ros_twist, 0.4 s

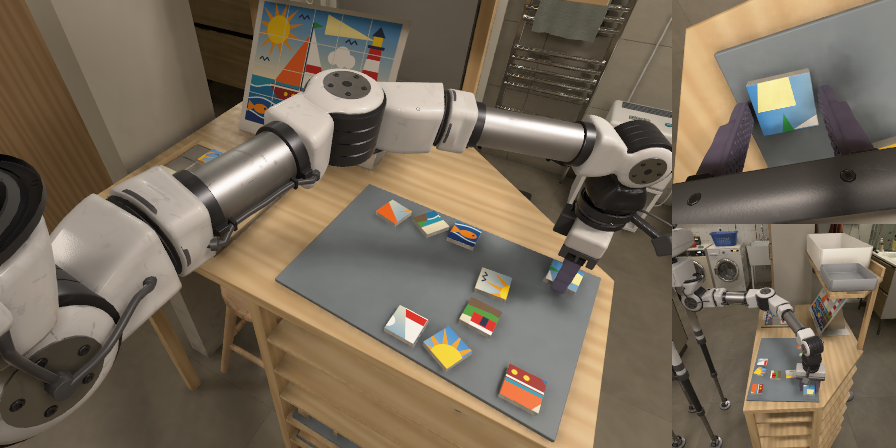R 768 -372 25, 0 0 -100, -99 14 0, 54. Base. Camera 222 -266 539, 62 36 -69, 50 -87 -1

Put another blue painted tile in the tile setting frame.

twist: {linear: {x: 0.000, y: 0.000, z: 0.000}, angular: {x: 0.00, y: 0.00, z: 0.00}}
gripper: {position: 0.043}
cmd_vel: {linear: {x: 0.000, y: 0.000}, angular: {z: 0.000}}
